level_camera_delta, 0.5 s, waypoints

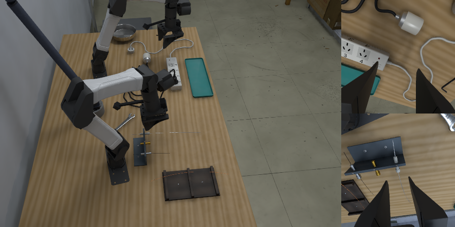R -96 922 819, 14 99 3, -14 -1 99, 40. L -45 918 1379, -2 100 -2, -31 1 95, 75. Camera 1028, 0 72 69, 100 0 0

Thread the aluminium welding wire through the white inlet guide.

R481484499500500500500 L500500500
